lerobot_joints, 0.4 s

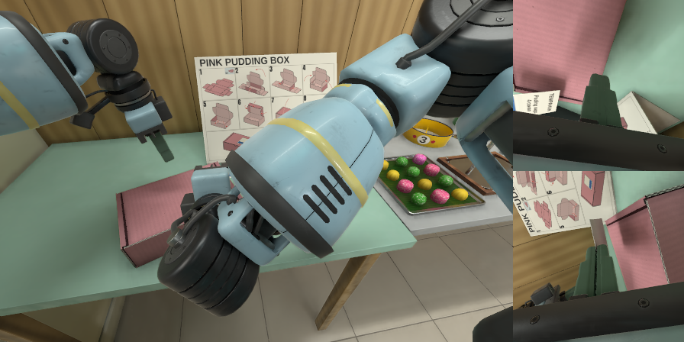R joints 149 8 -116 125 42 -99 38, 525 -36 137, 93 -13 -34, -34 3 -94, 0. L joints 136 13 -92 60 106 -88 -28, 636 58 137, 3 -17 -98, 97 24 -1, 0. Torso joints 316. Base. Head -16 40. Camera 224 -23 406, 73 -21 -64, -28 -96 0
{"right_j1.pos": 149.5, "right_j2.pos": 7.7, "right_j3.pos": -115.9, "right_j4.pos": 124.8, "right_j5.pos": 42.3, "right_j6.pos": -99.3, "right_j7.pos": 38.3, "right_grip.pos": 0, "left_j1.pos": 135.9, "left_j2.pos": 13.1, "left_j3.pos": -92.5, "left_j4.pos": 60.3, "left_j5.pos": 106.0, "left_j6.pos": -88.1, "left_j7.pos": -28.1, "left_grip.pos": 0, "t1.pos": 315.6, "forward.pos": 0.0, "left.pos": 0.0, "turn_left.pos": 0.0, "pan.pos": -16.1, "tilt.pos": 40.1}

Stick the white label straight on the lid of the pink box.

{"right_j1.pos": 146.9, "right_j2.pos": 0.1, "right_j3.pos": -114.7, "right_j4.pos": 116.4, "right_j5.pos": 40.7, "right_j6.pos": -95.6, "right_j7.pos": 35.9, "right_grip.pos": 0, "left_j1.pos": 135.8, "left_j2.pos": 13.1, "left_j3.pos": -92.5, "left_j4.pos": 60.3, "left_j5.pos": 106.0, "left_j6.pos": -88.0, "left_j7.pos": -28.1, "left_grip.pos": 0, "t1.pos": 316.5, "forward.pos": 0.1, "left.pos": -0.2, "turn_left.pos": 0.0, "pan.pos": -16.0, "tilt.pos": 40.1}
